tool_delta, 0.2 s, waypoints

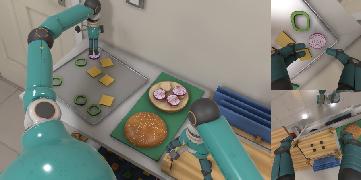R 185 885 521, 0 100 0, -63 0 78, 126, tips 0 -75 146, 12 74 147, -12 74 147. L -144 1117 1260, 0 100 0, 1 0 100, 51, tips 0 34 131, 12 -33 132, -12 -33 132. Base. Camera 1168, 3 74 67, 100 -4 0

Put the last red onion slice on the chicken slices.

R500500500 L502502507500501491501t500500500i500500500m500500500
